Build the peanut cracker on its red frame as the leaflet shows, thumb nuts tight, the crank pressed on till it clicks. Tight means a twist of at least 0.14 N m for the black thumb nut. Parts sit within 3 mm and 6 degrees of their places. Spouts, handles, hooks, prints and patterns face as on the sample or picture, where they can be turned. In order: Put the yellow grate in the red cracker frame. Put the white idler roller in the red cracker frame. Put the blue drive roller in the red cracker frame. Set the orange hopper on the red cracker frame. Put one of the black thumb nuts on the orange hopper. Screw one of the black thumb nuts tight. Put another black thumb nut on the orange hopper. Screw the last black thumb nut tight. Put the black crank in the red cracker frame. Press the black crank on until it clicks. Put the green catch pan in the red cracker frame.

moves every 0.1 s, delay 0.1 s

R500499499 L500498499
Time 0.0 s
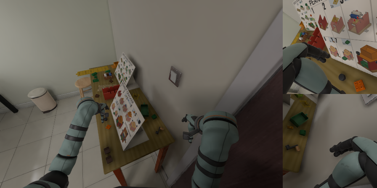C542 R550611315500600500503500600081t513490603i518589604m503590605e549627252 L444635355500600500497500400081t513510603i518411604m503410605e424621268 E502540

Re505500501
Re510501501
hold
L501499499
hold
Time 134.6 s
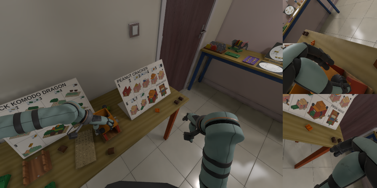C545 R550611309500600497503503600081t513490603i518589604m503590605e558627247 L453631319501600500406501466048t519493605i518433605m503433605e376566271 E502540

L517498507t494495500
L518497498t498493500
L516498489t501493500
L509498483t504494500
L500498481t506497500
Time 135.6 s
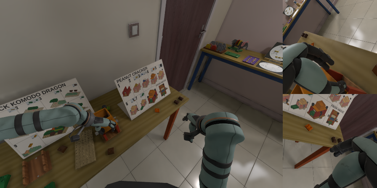C545 R550611308500600497503503600081t513490603i518589604m503590605e558627247 L454631317501600500406501466041t519486604i518433605m503433605e375566270 E502540

L501499518t493504500
L511498514t492498500
L516498508t495495500
L512498503t498493500
Lt501493500
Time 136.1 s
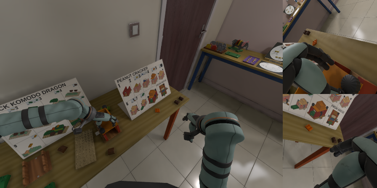C545 R550611308500600497503503600081t513490603i518589604m503590605e558627246 L456632323501600500406501467050t510495604i518433605m503433605e378568274 E502540

L502497498t502494500
hold
L502499499t502497500
L507499494t503498500
L511498489t503499500
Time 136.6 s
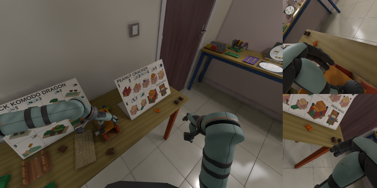C545 R550611308500600497503503600081t513490603i518589604m503590605e558627246 L457632323501600500406501467042t510487604i518433605m503433605e379568275 E502540

L507498484t504501500
L500499481
L491499485t503505500e493492491
L484499492t502506500
L483499501t500507500
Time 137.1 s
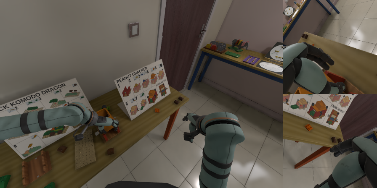C545 R550612308500600497503503600081t513490603i518589604m503590605e557627246 L458631316501600500406501467039t515484604i518433605m503433605e377567272 E502540

L486500509t498506500
L493499515t495505501
L501499518
L510498515t493497500
L516498508t494493500
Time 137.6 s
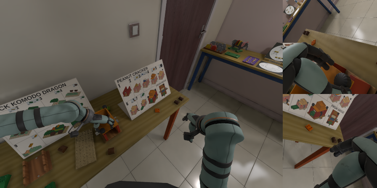C545 R550612308500600497503503600081t513490603i518589604m503590605e559627246 L454632322501600500406501467051t514497605i518433605m503433605e378567273 E502540

L512498503t498492500
Lt501493500
Lt502496500
Lt503499500
hold
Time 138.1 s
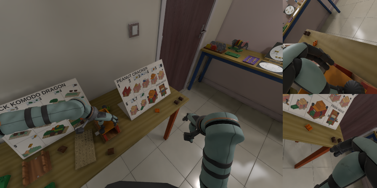C545 R550612308500600497503503600081t513490603i518589604m503590605e558627246 L457632323501600500406501467043t510489604i518433605m503433605e379568275 E502540

Lt503501500
L505498496t503501500
L510498491
L510499485t504501500
L504499481t506502501
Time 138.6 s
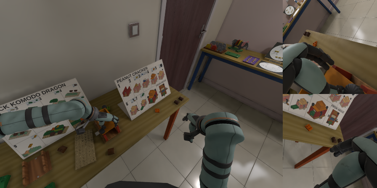C545 R550612308500600497503503600081t513490603i518589604m503590605e558627245 L459631321500600500406501467042t509487604i518433605m503433605e379568275 E502540

L495499482t506504501
L487500487t505506501
L483500496t502507500
L484499506t500505500
L490499512t498503500
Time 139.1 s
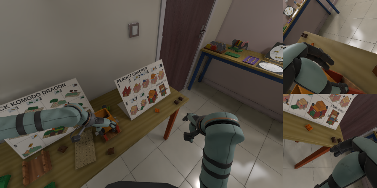C545 R550612308500600497503503600081t513490603i518589604m503590605e558627246 L455632316501600501406501467044t517489605i518433605m503433605e376566271 E502540

L498498516t495501500
L507498515t494498500
L514498510t494495500
L515498505t497493500
Lt500492500
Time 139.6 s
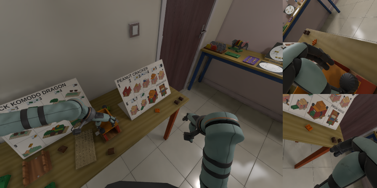C545 R550612308500600497503503600081t513490603i518589604m503590605e559627246 L455632323501600500406501467050t511496604i518433605m503433605e378567274 E502540

Lt502493500
Lt502497500
hold
L501499499t502501500
L502498499t503501500
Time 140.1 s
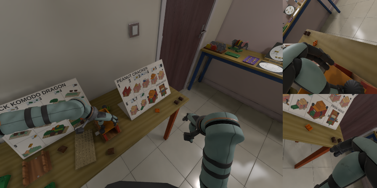C545 R550612308500600497503503600081t513490603i518589604m503590605e558627246 L457632323501600500406501467042t511488604i518433605m503433605e379567275 E502540

L503494500
L503491501500499501500t502497500i500503500m500503500
L500492498500494500500t501495500m500502500
L495495494500489500500t501485498i500510499m500505499
L491498491500486500500t500499500i500502500m500502500
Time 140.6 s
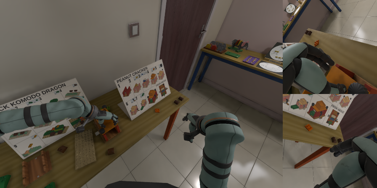C545 R550612308500600497503503600081t513490603i518589604m503590605e558627246 L457630323500600500407500463039t513486604i518435605m503435605e378566275 E502540

L489499490500485500500
L489499489500484500500t500509501
L489500488500484500500t502514502
L490501489500486500500t501513502
L491503492500489500500t501511502
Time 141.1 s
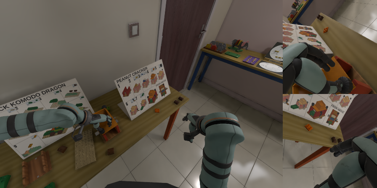C545 R550612308500600497503503600081t513490603i518589604m503590605e558627246 L452629319500600500421501438031t512480603i518437605m503436605e373564267 E502540

L495506496500493500500t501506501
L499507498t500498500
Lt500495499
L501500499
Lt500496500i500503500m500503500
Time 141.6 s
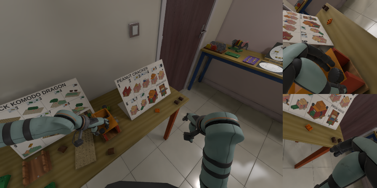C545 R550612308500600497503503600081t513490603i518589604m503590605e558627246 L449632317501600500429500430038t513487605i518437605m503436605e373566264 E502540

Lt500495500i500505500m500505500
Li500505500m500505500
Lt500495500i500505500m500505500
Lt499495500i500505500m500505500
Li500506500m500505500
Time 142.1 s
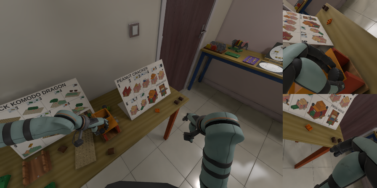C545 R550612308500600497503503600081t513490603i518589604m503590605e558627246 L449632317500600500428500430025t513481605i518443605m503443605e373566264 E502540

Lt500501500i500506500m500505500
Li500501500m500506500
Lt500492498i500505498m500502499
Lt501478494i499512495m501504497
Lt502473491i499516494m501506496
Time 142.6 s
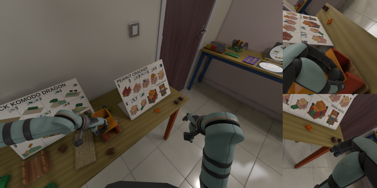C545 R550612308500600497503503600081t513490603i518589604m503590605e558627246 L449632317500600500428500430021t513481605i518446606m503448606e372566264 E502540

Lt502475492i499515495
L501498499m500507497
Lt502473490i499518493m500508497
Lt502470488i499520492m500509496
Lt503468486i498521491m501510496
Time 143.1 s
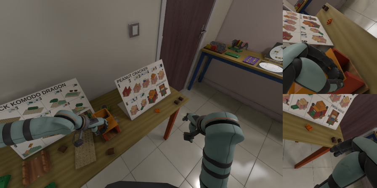C545 R550612308500600497503503600081t513490603i518589604m503590605e558627246 L449632317500600500429500430018t513478604i520447605m503448605e373566264 E502540

hold
hold
hold
L501498499500511501500
L500499499500523501500
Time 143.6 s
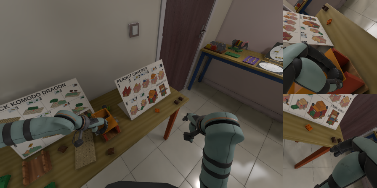C545 R550612308500600497503503600081t513490603i518589604m503590605e558627246 L450632317500600500424500435018t512478604i516447605m503447605e373565265 E502540

L500499499500532500500
L500499500500539500500
L500499500500542500500
L500498499500542500500t498469486i502522490m500509496
L501498499500537500500
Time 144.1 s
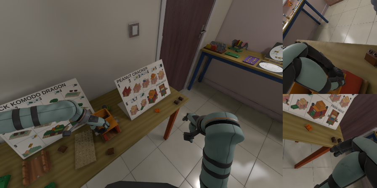C545 R550612308500600497503503600081t513490603i518589604m503590605e558627246 L449632317500600500400500492017t517477604i514446605m504449605e375562271 E502540

L501498499500529500500t495477491i503520492m500506497
L501498499501516500500t493476491i504521492
Lt493473489i504523491m501506497
Lt493470487i502525490m501507497
Lt492470487
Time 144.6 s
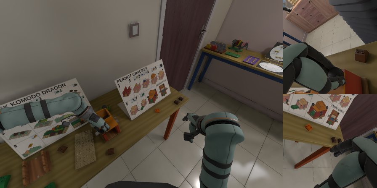C545 R550612308500600497503503600081t513490603i518589604m503590605e558627246 L449632317501600501404500527017t519477604i514446605m503449604e379566276 E502540

L501498499500502500500
L501498499500511500500i497521491
L501498500500521501500t493470487i496519492
L501498500500525501500
L501498500500524501500
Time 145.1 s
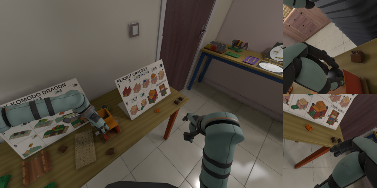C545 R550612308500600497503503600081t513490603i518589604m503590605e558627246 L449632317500600500413500550016t516476604i522448606m502448605e383567281 E502540

L502498500500516500500
Lt493472487m502510495
hold
hold
Lt497479493i494515494m501508497
Lt497492498i498505499m501503499
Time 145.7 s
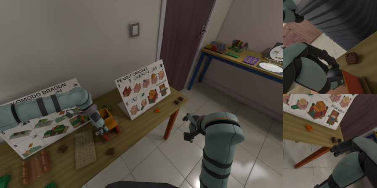C545 R550612308500600497503503600081t513490603i518589604m503590605e559627246 L449632317501600500420500561015t517475604i523448605m502448605e385568283 E502540

Lt499500500i501500500m500499500
L502498500t499501500i502499500m500498500
Lt499501500m500498500
Lt499501500i500498500m500498500
Lt498504499i500493499m500495500
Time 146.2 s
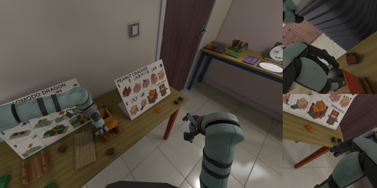C545 R550612308500600497503503600081t513490603i518589604m503590605e558627246 L449632317501600500421500561021t518479605i524445606m502445605e385568283 E502540

Lt496508499i498490499m501492500
Li496492499
Lt497503500i496497500
L501499499500498500500i496500500
L501499499500489500500t499499500
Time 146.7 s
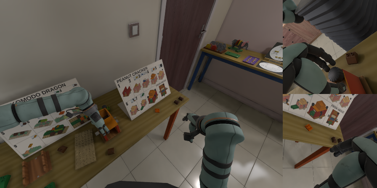C545 R550612308500600497503503600081t513490603i518589604m503590605e558627246 L449632317501600500421500561036t513485604i520437605m503438605e385568283 E502540

L500498499500478500500
L500498499500468500500
L500499499500460500500
L500499499501457500500
L500498499501457500500t500499501e486483482
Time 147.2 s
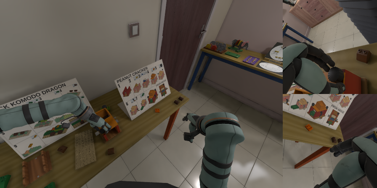C545 R550612308500600497503503600081t513490603i518589604m503590605e558627246 L449632317500600500401500510035t513485604i518437605m503437605e378566275 E502540

L500498499500457500500
L500498499500459500500
L501498498500465499500
L501498499501473499500t500497500i500502500m500503500
L501498500501484500500t500495500i500504500m500505500
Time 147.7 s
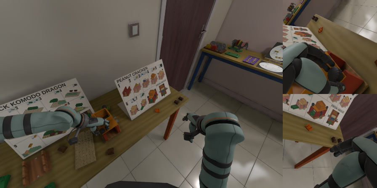C545 R550612308500600497503503600081t513490603i518589604m503590605e558627246 L449632317500600500422500438033t513483605i518437605m503438605e373561266 E502540

Lt500494500
L501499499500499500500t500495500i500504500m500505500
L500499499t500495500i500504500m500505500
Lt500500499i500504500m500505500
Li500504500m500505500
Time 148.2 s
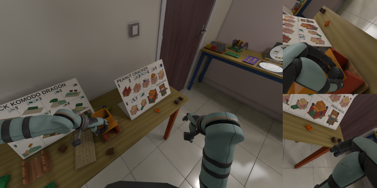C545 R550611308500600497503503600081t513490603i518589604m503590605e558627246 L449632317500600500425500434022t513478605i518442605m503445605e373562266 E502540

Lt500493498m500502499
Lt501480494i499510497m501505497
Lt503469488i499517494m501508496
Lt504468487i499519493m501509496
Lm500510496
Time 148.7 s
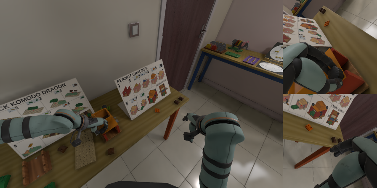C545 R550611308500600497503503600081t513490603i518589604m503590605e558627246 L449632317500600500425500434018t513476604i518444605m504446605e373562266 E502540

Li499519492
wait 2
L502499499500511500500
L502499498500523500500
L501499498500532500500
L501499499500537501500e506500512
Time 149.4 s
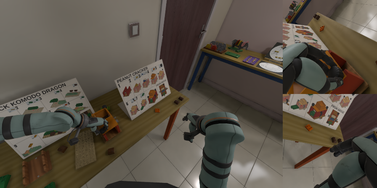C545 R550611308500600497503503600081t513490603i518589604m503590605e558627246 L449632317500600500415500447017t515475604i519444605m502447605e373559268 E502540

L502498499500534500500t498471487i498521492
L502498497500528499500
L502498497501516499500t493472487
L502498497500506500500
Lt491472487m502506497
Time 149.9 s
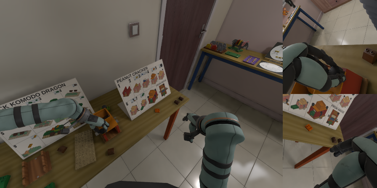C545 R550612308500600497503503600081t513490603i518589604m503590605e558627245 L449632317501600501400501496015t522474604i520443605m502450604e376561272 E502540

hold
Lt496479492i498516495m501505498
Lt496492498i499506499m500502499
Lt500501500i500499500m499500500
Lm500498500
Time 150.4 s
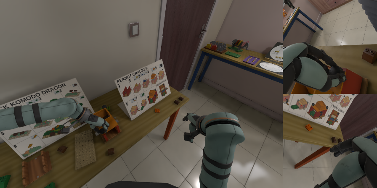C545 R550612308500600497503503600081t513490603i518589604m503590605e558627245 L449632317501600500400501497016t522474604i519443605m502449604e376561272 E502540

Lt500501500i501498500m500498500
Lt500501500i500498500m500497500
Lt498506500i500494500m500493500
Lt494510500i499493500m500489500
Lt493508500i499496500m502491500
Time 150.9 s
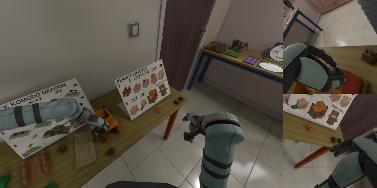C545 R550612308500600497503503600081t513490603i518589604m503590605e558627246 L449632317501600500400501498023t522478604i520439605m501444605e376561273 E502540

Lt494504500i498500500m502495500
L501498499t496501500m501499500
L501494499
L500489499
L500481499t499500500
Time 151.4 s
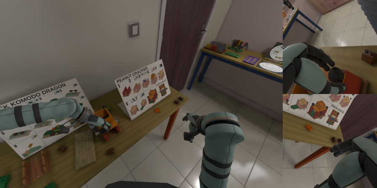C545 R550612308500600497503503600081t513490603i518589604m503590605e558627246 L449631317500600500400500498036t514485604i518436605m503436605e376561273 E502540

L501474498
L501471499
L501471499
L501478499
L501487499
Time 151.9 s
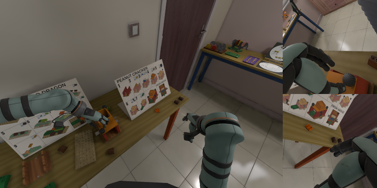C545 R550612308500600497503503600081t513490603i518589604m503590605e558627246 L449618317500600500400500498036t513485604i518437605m503436605e375554271 E502540

L501493499
hold
hold
hold
B500499500
B502496502
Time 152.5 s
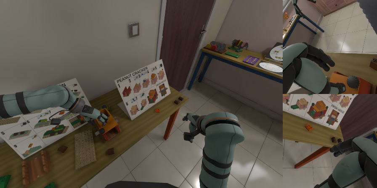C545 R550612308500600497503503600081t513490603i518589604m503590605e558627246 L449615317500600500400500498036t513485605i518437605m503436605e374552271 E502540

L501498499 B504491504
B506485506
B507480507
B509476509
B511472511
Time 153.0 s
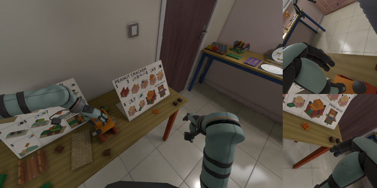C545 R550612308500600497503503600081t513490603i518589604m503590605e558627245 L449615317501600500400501498036t513485605i518437605m503436605e374552271 E502540

B513467513
B515463515
B517459516
B518455518
B519451519
